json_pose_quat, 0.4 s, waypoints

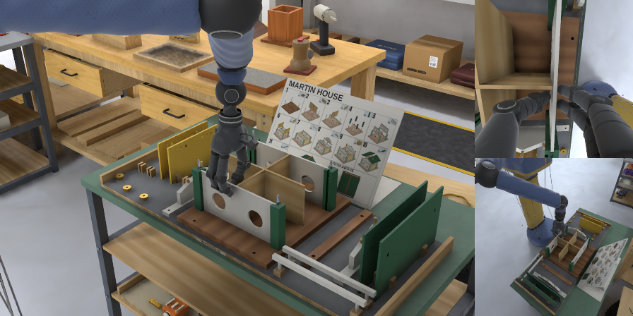R 688 -379 152, -7 -2 -100, -100 -6 8, 10, tips 0 -17 177, 15 16 178, -15 16 178. Base. Camera -175 -1377 968, 58 65 -49, 73 -68 -3
{"arm": {"position": [0.688, -0.379, 0.152], "rotation": [0.031, 0.729, -0.683, -0.022], "gripper": 0.010, "thumb": [0.000, -0.017, 0.177], "index": [0.015, 0.016, 0.178], "middle": [-0.015, 0.016, 0.178]}, "base": [0.000, 0.000, 0.000]}

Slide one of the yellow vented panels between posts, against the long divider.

{"arm": {"position": [0.688, -0.378, 0.154], "gripper": 0.018, "thumb": [0.000, -0.021, 0.177], "index": [0.015, 0.019, 0.178], "middle": [-0.015, 0.020, 0.178]}}
